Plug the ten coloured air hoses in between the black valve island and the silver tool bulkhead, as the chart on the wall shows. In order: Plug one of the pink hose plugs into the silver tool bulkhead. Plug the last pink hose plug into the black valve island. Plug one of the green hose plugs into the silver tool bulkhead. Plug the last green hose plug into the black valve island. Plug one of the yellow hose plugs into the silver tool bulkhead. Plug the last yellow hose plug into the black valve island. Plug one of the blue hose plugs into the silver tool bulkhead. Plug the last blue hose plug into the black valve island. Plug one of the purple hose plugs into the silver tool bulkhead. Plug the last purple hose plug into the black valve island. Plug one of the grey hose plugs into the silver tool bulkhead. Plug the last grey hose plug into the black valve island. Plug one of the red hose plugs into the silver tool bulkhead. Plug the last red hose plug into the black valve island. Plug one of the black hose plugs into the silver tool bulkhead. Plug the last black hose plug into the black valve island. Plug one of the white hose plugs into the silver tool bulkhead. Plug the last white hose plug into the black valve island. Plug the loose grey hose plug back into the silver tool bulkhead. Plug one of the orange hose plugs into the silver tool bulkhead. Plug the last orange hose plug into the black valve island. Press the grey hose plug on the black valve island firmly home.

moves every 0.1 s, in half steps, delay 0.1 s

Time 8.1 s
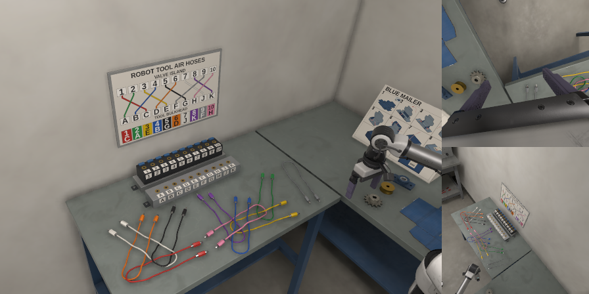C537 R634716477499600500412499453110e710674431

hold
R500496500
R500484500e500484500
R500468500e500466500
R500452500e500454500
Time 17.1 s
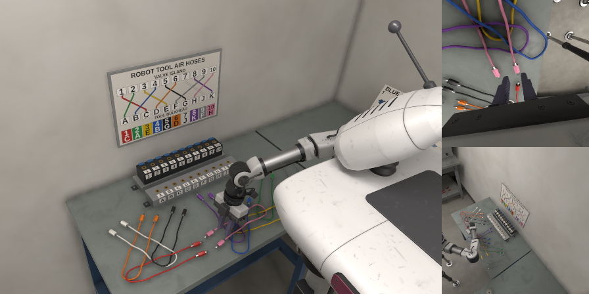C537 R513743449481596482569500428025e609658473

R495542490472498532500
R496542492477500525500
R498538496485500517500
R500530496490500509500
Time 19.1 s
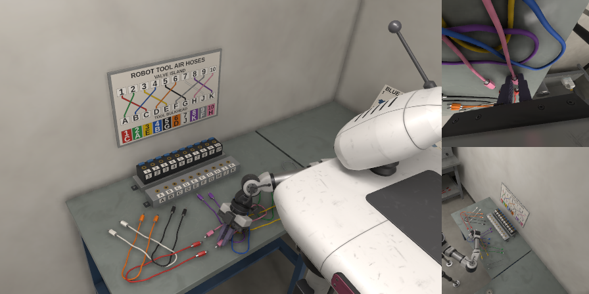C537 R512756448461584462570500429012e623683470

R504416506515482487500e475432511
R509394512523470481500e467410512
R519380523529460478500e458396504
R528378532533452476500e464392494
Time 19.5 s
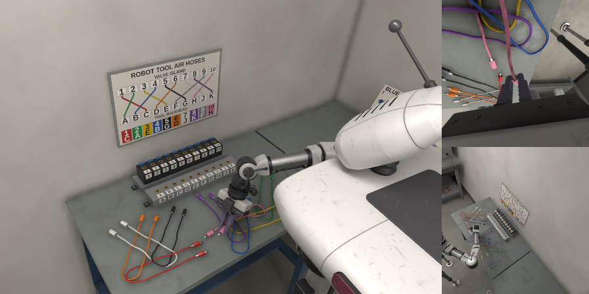C537 R514737450476592468581501441012e618670471

R534376540537450478500e475416489
R539376544541448482500e487446487
R541376548543448486500e503444474
R541376548543448490500e514432459
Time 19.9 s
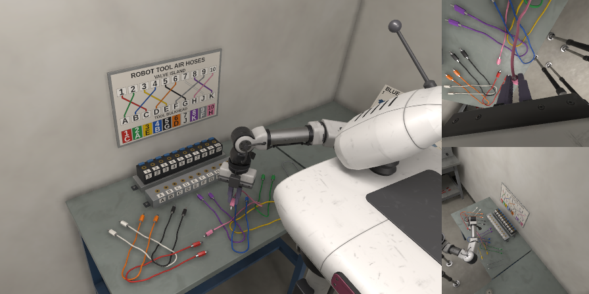C537 R521711458496599491597501474012e613653469

R539374546544450494500e525442452
R537374544544452498500e534464456
R530372538540456500500e534480462
R524370531538462502500e530486468
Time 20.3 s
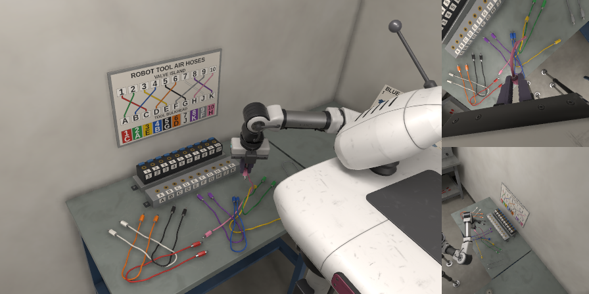C537 R528685467497598521599501510012e619642460

R517366521536468506500
R513364515535472508500
R509362512533476510500
R507364510531476510500
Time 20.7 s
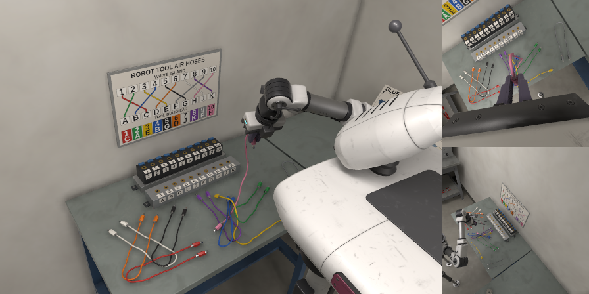C537 R532657471485589543594500533012e624639454

R507368510529476512500
R509376510527478513500e500494496
R507400510523484511500e498496500
R504430506516488507500
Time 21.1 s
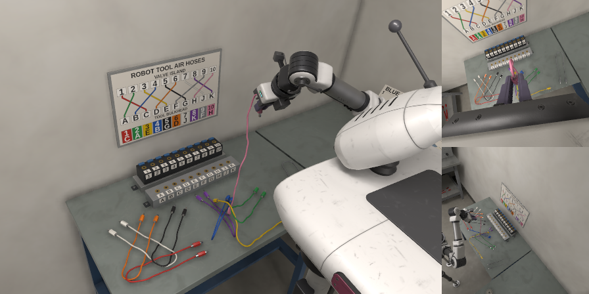C537 R533630473469577556588501548012e625636452

R502464504
R500488502504498502500
hold
hold
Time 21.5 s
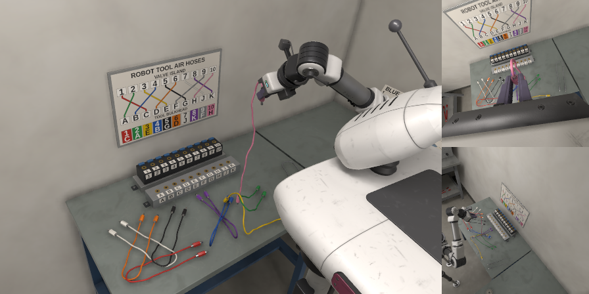C537 R534623473465573559586500551012e624636452

hold
hold
hold
hold
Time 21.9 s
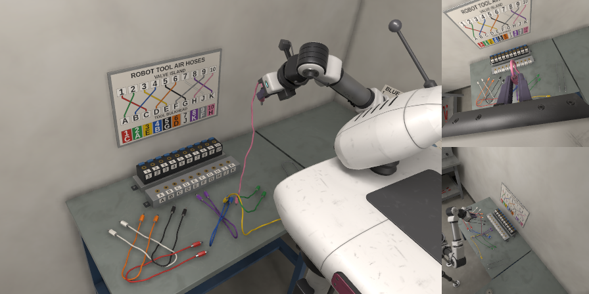C537 R534623474465573559586500551012e624636452

hold
hold
hold
hold
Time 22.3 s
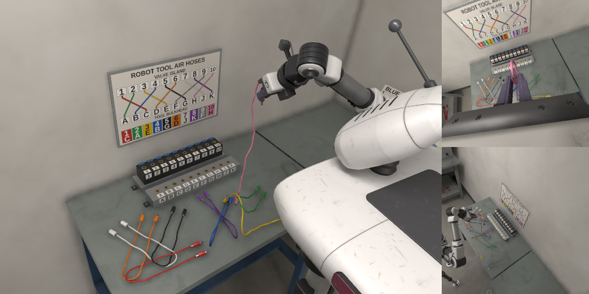C537 R534623474465573559586500551012e624636452

hold
hold
R515484513
R532466528
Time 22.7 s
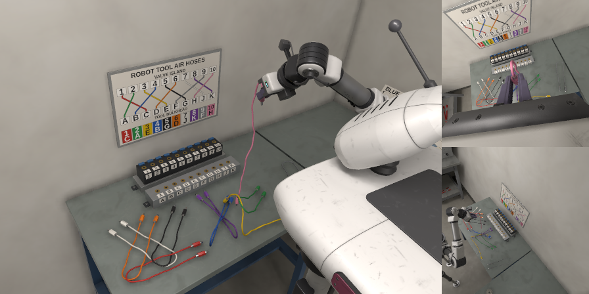C537 R534623474465573559586500551012e624636452

R551444545
R561434555e502498496
R555440549e492500506
R540456538e490498507
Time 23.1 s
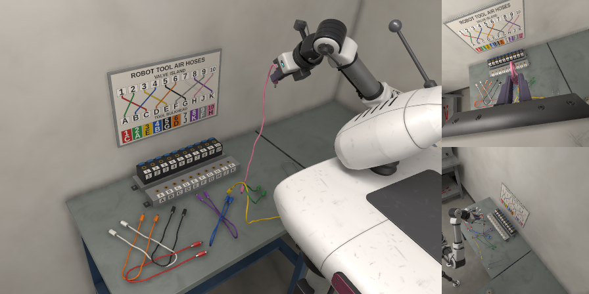C537 R544611483465573558586500552012e625636451

R521474521
hold
R502498500
hold
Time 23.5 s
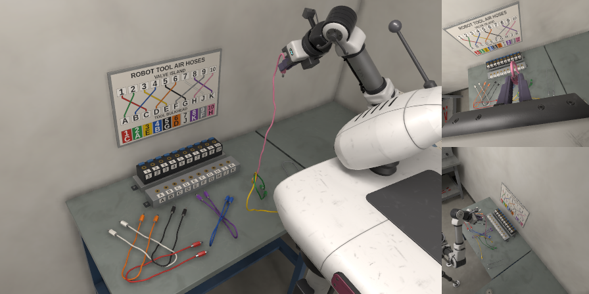C537 R548607487465573559586500552012e624635451

hold
hold
hold
hold
